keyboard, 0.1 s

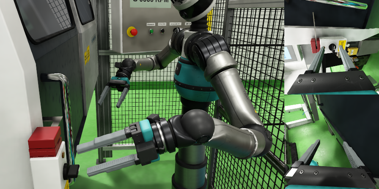R -135 380 1029, -32 57 -76, -91 4 42, 80. L -104 286 448, -95 27 -12, 25 95 16, 49. Camera 1392, 0 31 95, 100 -1 0

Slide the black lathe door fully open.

L> r6 w7 i3 q1 l1 z7
